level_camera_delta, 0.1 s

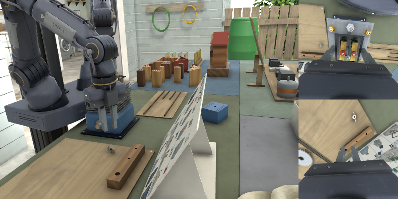R -133 309 648, 0 100 0, 82 0 57, 20. L -176 238 964, 0 100 0, 33 0 94, 84. Base. Camera 462, -2 34 94, 100 5 0

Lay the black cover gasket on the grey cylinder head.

R500500500 L500502500499500499490 B500500500
